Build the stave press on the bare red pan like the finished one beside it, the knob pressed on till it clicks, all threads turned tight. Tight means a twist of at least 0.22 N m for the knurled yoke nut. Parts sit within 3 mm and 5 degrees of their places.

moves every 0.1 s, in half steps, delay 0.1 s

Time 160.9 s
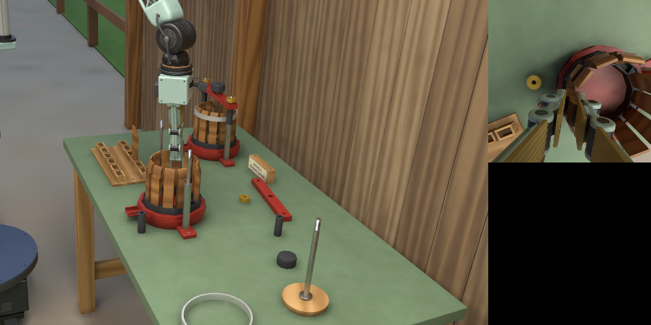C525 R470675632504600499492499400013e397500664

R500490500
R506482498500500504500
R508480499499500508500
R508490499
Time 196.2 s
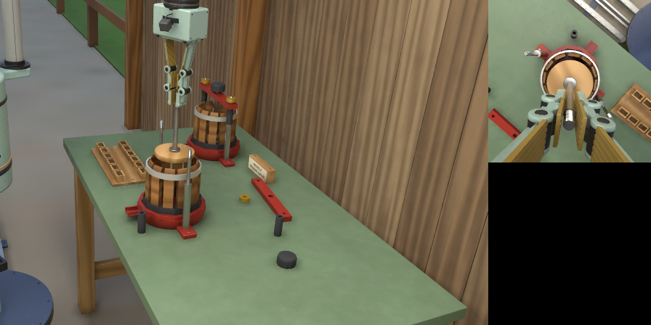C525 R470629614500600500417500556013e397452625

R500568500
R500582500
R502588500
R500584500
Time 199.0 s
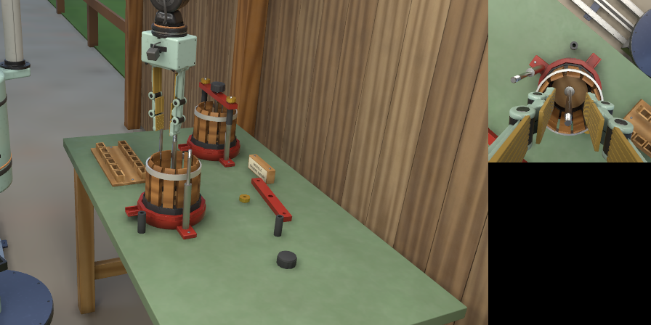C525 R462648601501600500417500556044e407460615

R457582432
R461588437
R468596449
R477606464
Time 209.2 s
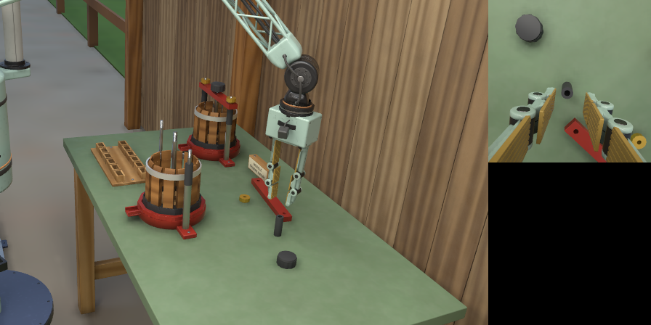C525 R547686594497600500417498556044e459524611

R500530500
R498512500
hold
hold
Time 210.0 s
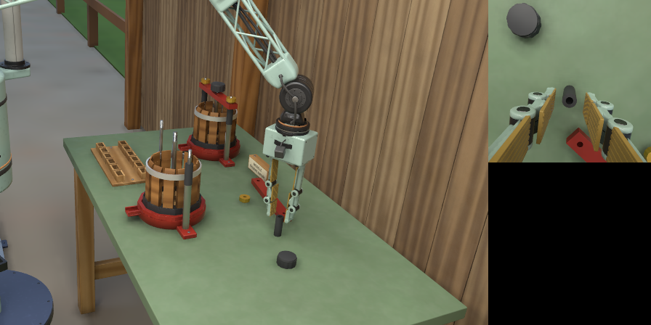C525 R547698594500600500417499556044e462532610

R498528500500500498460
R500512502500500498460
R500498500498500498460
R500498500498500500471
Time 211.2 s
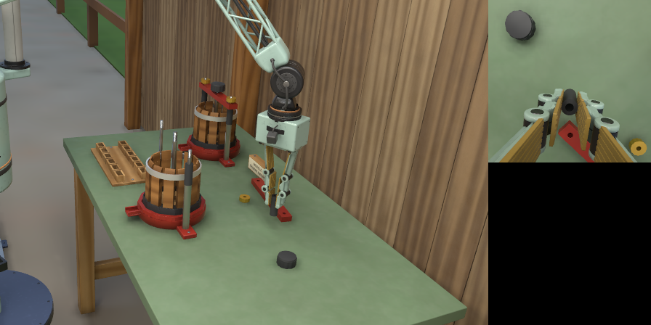C525 R541686597502600499417502556020e458521612

R412430545
R408430547
R408432549
R408432547
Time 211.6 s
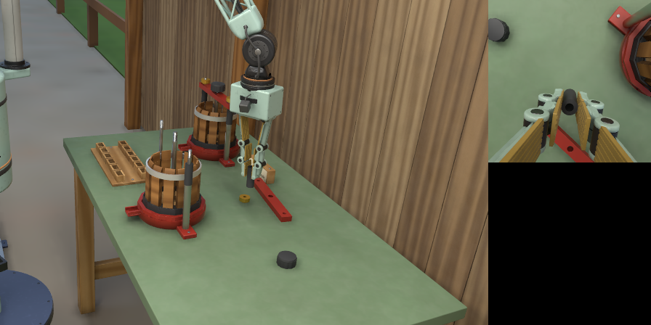C525 R519668608503600499417503556020e442493620

R410432547
R410432547
R410434547
R408432547
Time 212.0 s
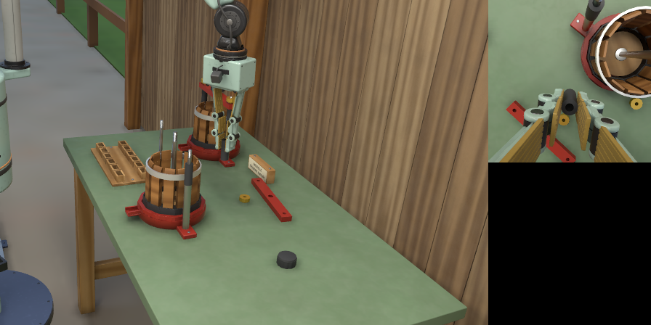C525 R500654618503600499417503556020e427475626

R408432547
R410432547
R410434547
R408432547
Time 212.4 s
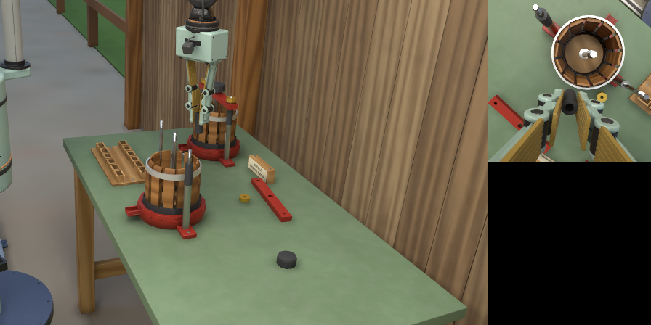C525 R483641627503600499417503556020e414463631

R408434547
R410444545
R425490540
R441538531
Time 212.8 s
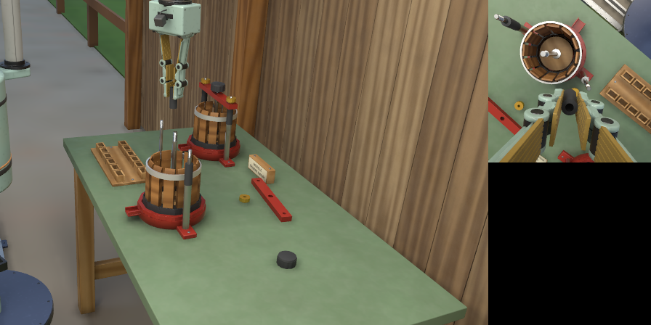C525 R462629638502600499417502556020e392448638

R470562518
R488554505
R498530500
hold
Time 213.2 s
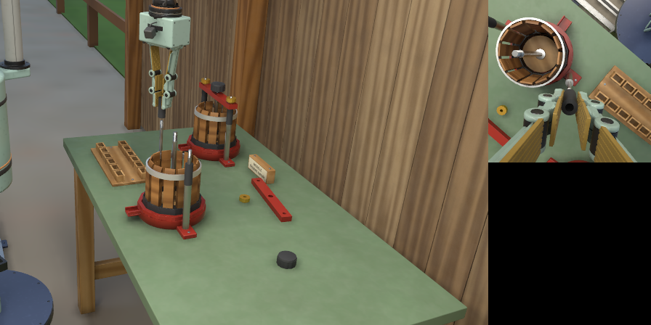C525 R458639640500600500417500556020e398452639

R500498500
hold
hold
hold
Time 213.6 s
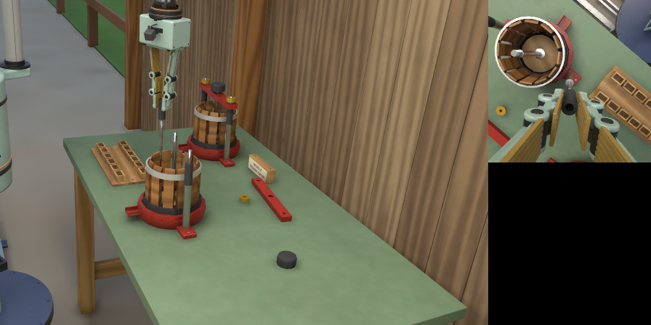C525 R458639640500600500417500556020e399452639

R500502500
R500504500
R500506498
R500508498
R500510500
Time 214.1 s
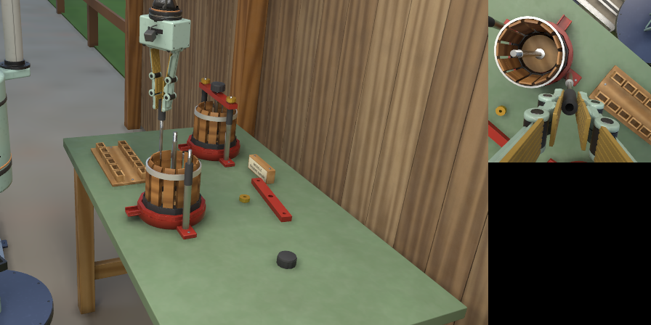C525 R458640640500600500417500556020e400453639

R500512500
R500512500
R500510500
R498510500
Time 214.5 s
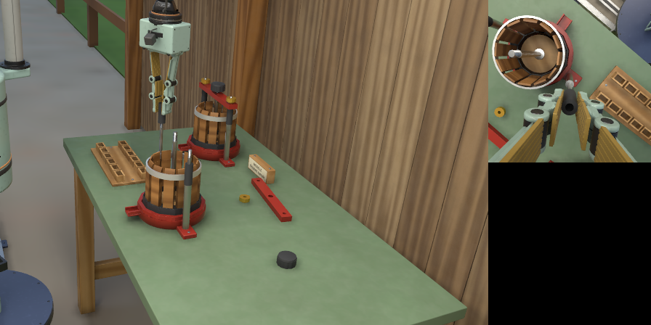C525 R458643640500600500417500556020e402454639

R498510500
R500512500500500498500
R500512500
R500512500
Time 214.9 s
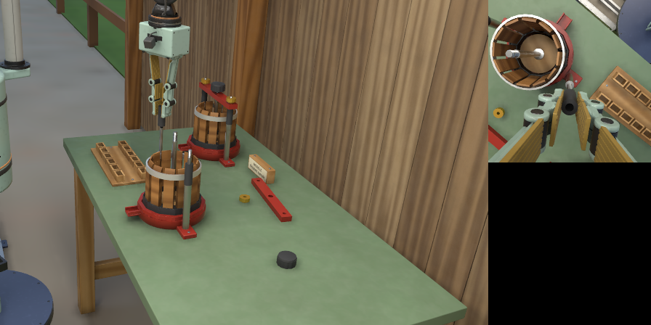C525 R458645640501600500417500556020e404456639

R500510500
R502506500
hold
R500500500
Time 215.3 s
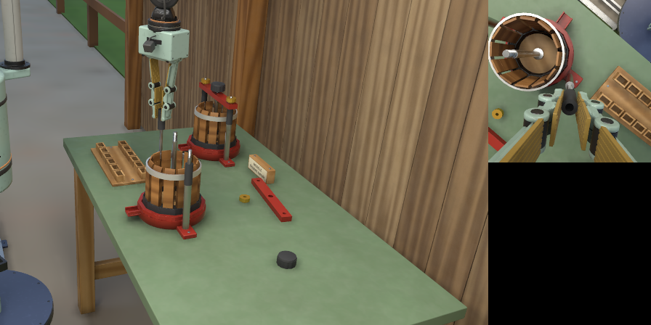C525 R458647640501600500417500556020e405456639

hold
hold
R500522500
R500544500
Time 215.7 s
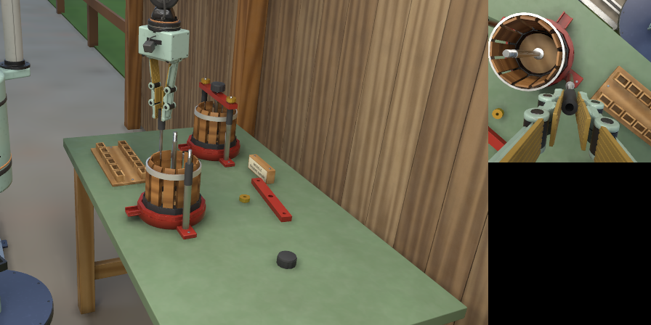C525 R458647640501600500417501556020e405456639

R502568500
R500572500
R500564500
R498544500500500500516
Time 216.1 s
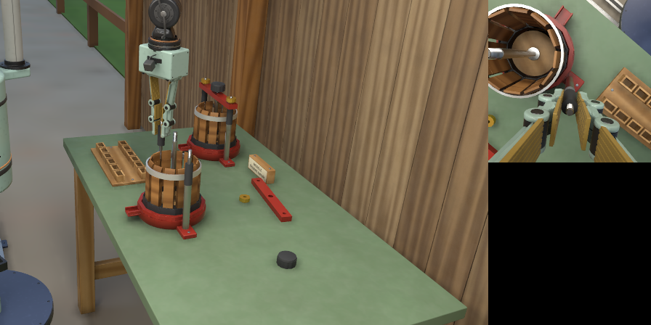C525 R458662640500600500417500556020e416465639

R498518500
hold
R500500500
hold
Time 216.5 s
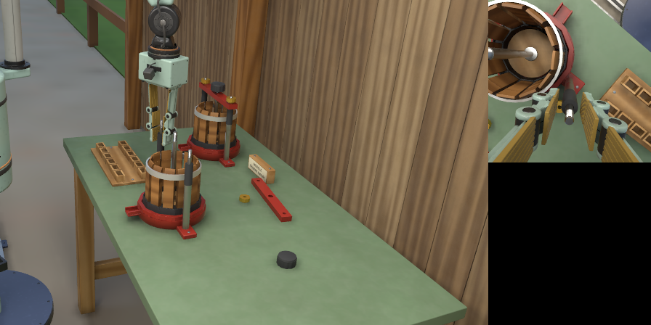C525 R458666640500600500417500556036e421469639

hold
R498494500
R500472500
R500444500
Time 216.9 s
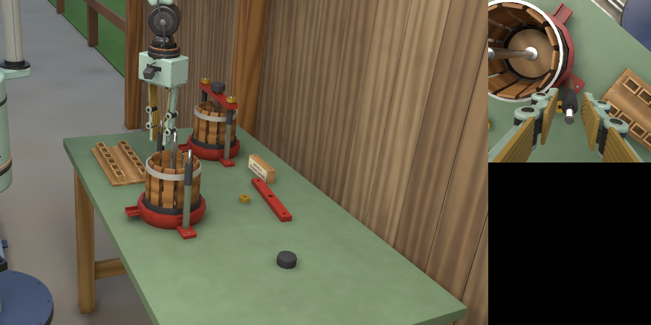C525 R458665640500600500417500556036e421469639

R500410500
R506392500500498500522
R536406503500488500500
R572440506500478502500
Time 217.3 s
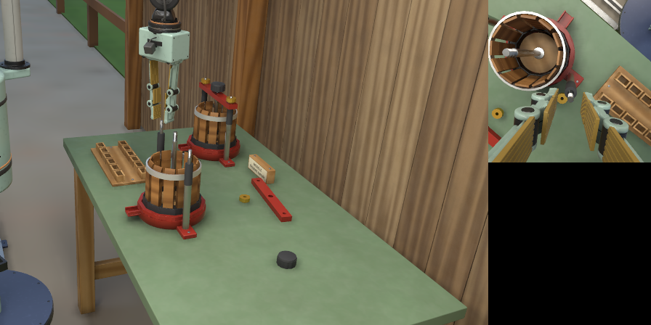C525 R460643640502600500415501553044e403455639

R602498506500472504500
R614540507500468502500
R618562508500466500500
R616564509500466498500
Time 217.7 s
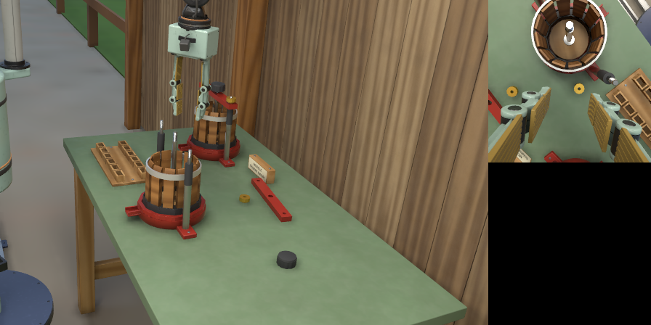C525 R480646641499600500407499536058e412461640

R616560507500466494500
R618562508500466494500
R618564510500464494500
R618564510500464494500
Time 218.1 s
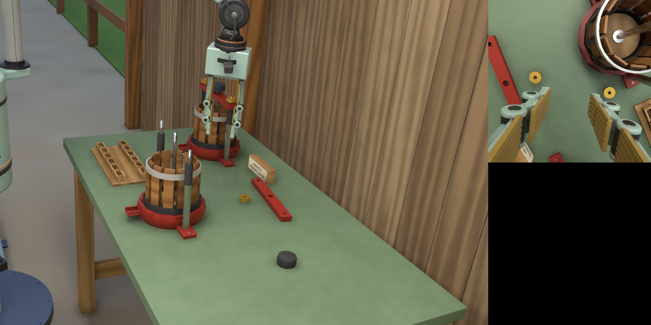C525 R508660643497600500400497507058e436484641

R616562509500466494500
R616564509500466494500
R614568509501466492500
R606576507501468492500
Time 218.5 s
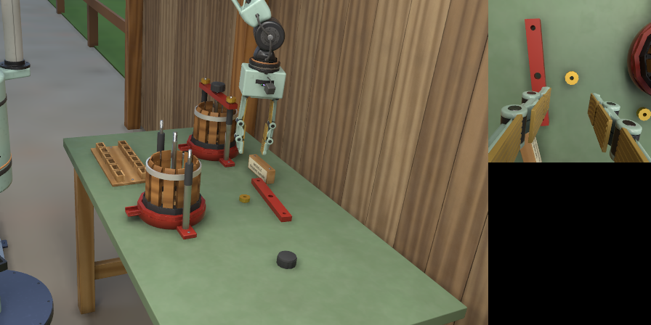C525 R532673645497600500402497481058e451505642

R582592505501476492500
R554606504501486492500
R526594504501492492500
R508566503
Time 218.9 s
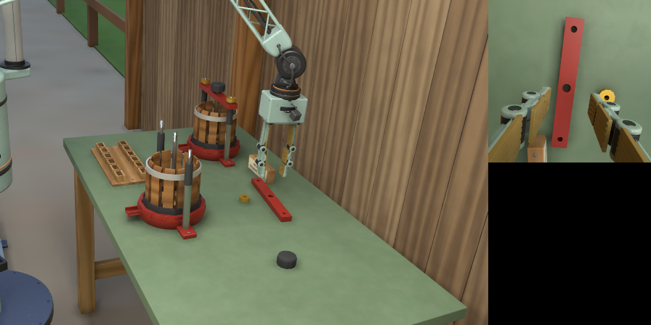C525 R545693645497600500405497469058e462526643

R502534500
R500514500
hold
hold
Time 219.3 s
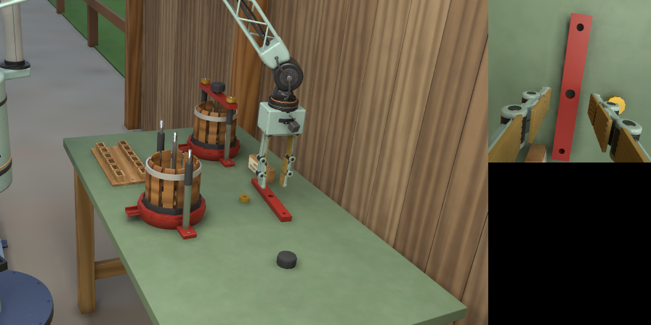C525 R545697645500600500405500469058e463528643

R498526500
R498552500
R500564500
R500552500500500500460
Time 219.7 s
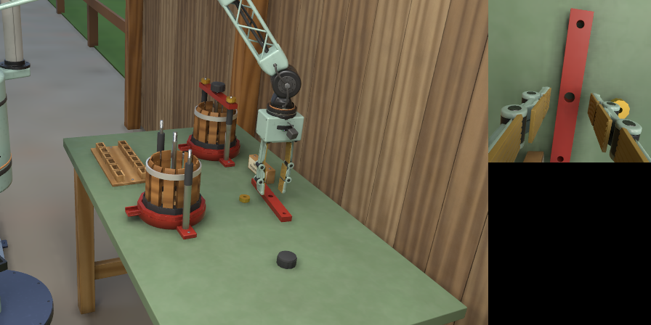C525 R545705645500600500405500469058e464532643

R500528500500500498460
R500512500498500498460
R500498500498500498460
R500500500500500500460
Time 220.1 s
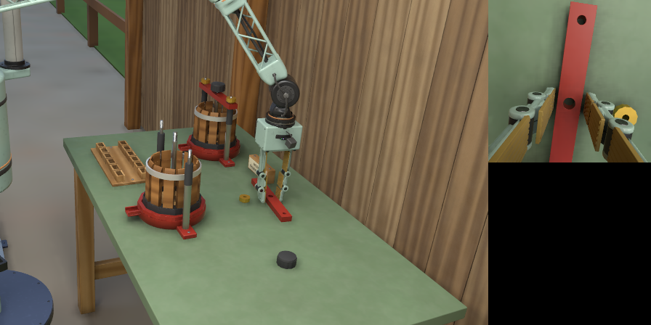C525 R545710645500600500405500469033e466537643

R500500500500500500466
R500496500
R498476500
R494448498
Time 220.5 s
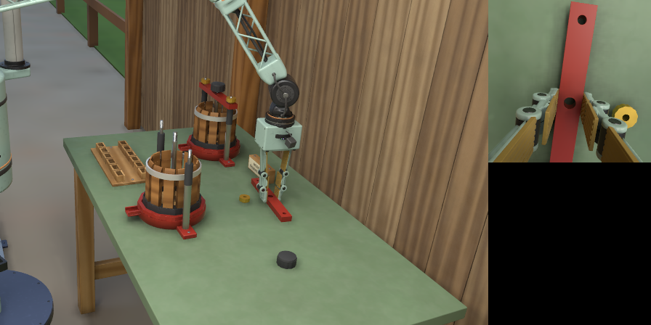C525 R545709645500600500405500469033e466536643

R481416492
R463400485500498502500
R442398475
R424408468502496504500
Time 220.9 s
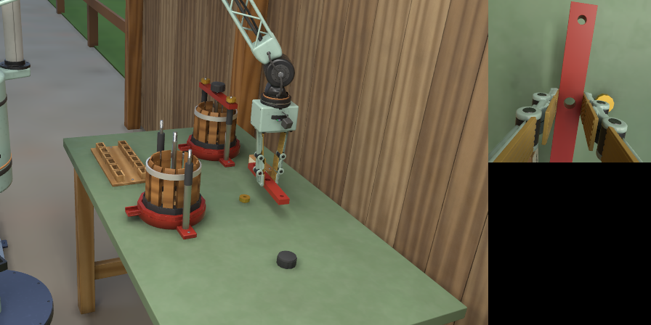C525 R539692643502600500405502468033e460522642

R417418465
R415418465500496506500
R415418465500496506500
R415420465500496506500
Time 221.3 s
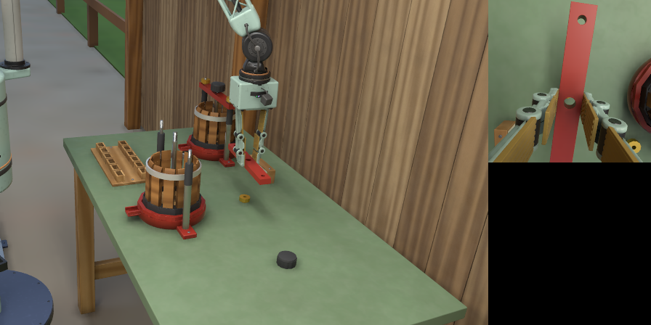C525 R519672635503600500406503465033e444494636

R415420465500496506500
R415420463500496506500
R415418463500496506500
R415420465500496506500
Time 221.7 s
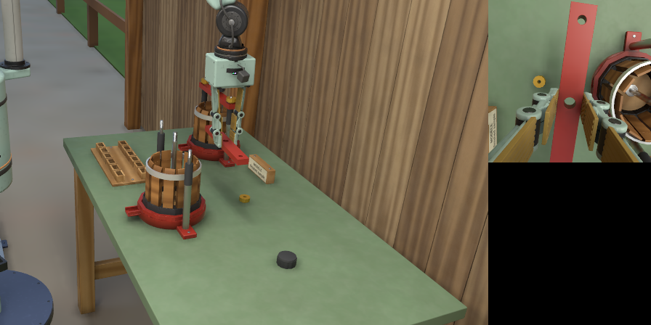C525 R501655627503600501408503462033e428476631

R415420465500496506500
R415420465498496506500
R415420463498496506500
R415430465500496504500
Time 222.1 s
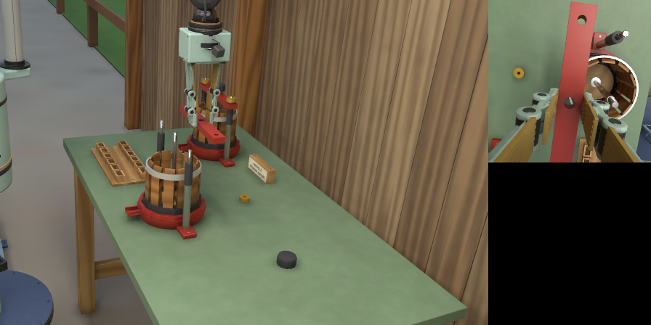C525 R482638620502600500409502459033e410460627

R426478470500496504500
R442528475500496504500
R471554486
R488548495
